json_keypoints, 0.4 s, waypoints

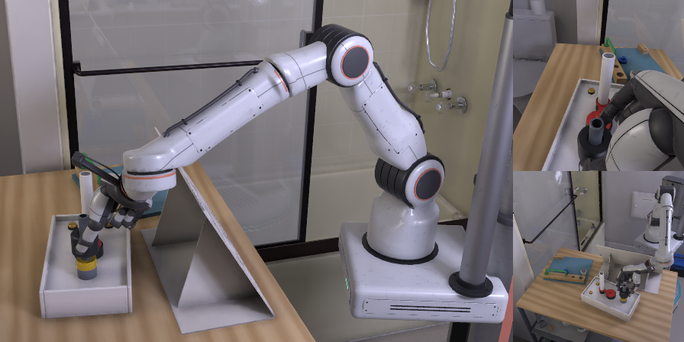R 726 169 141, 50 2 -87, 4 -100 0, 29, tips 21 32 176, 21 99 178, 9 64 89, -14 60 80, -31 60 73. Base. Camera 402 1439 886, -1 -91 -42, -100 -1 4
{"arm": {"points": [666.9, 167.1, 245.4, 725.5, 193.4, 141.1, 727.2, 144.7, 141.2], "thumb": [21.0, 31.8, 176.4], "index": [21.2, 99.4, 177.8], "middle": [9.1, 64.3, 88.9], "ring": [-14.4, 60.2, 80.0], "little": [-31.2, 59.5, 72.6]}, "base": [0.0, 0.0, 0.000]}

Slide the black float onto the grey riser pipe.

{"arm": {"points": [666.1, 166.9, 230.6, 724.9, 185.6, 126.4, 726.2, 152.1, 126.4], "thumb": [22.8, 50.5, 172.4], "index": [23.7, 82.0, 174.0], "middle": [9.1, 64.4, 88.8], "ring": [-14.7, 60.6, 79.9], "little": [-30.6, 59.5, 72.4]}, "base": [0.0, -0.1, 0.000]}
